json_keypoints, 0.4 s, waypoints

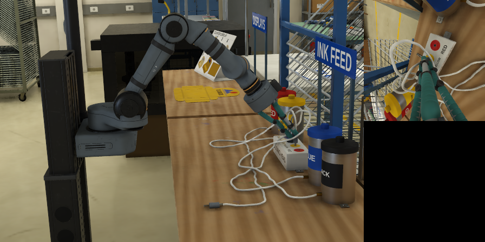R 687 -142 108, 64 1 -77, -38 -87 -32, 11. Base. Camera 250 -1930 636, 4 97 -25, 100 -5 -3
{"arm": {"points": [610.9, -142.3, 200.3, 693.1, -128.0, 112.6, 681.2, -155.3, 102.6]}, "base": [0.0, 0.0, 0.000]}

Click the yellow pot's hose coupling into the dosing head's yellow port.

{"arm": {"points": [610.6, -141.1, 191.6, 689.6, -131.7, 101.2, 681.9, -149.0, 94.9]}, "base": [0.0, 0.3, 0.000]}
